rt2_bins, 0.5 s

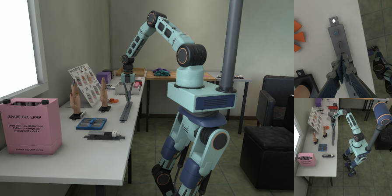R 212 -536 838, 0 0 -100, -94 34 0, 1. Base. Camera 544 894 1255, -30 -91 -27, -95 31 1

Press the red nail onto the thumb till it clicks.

0 130 129 140 128 128 128 255 128 128 128
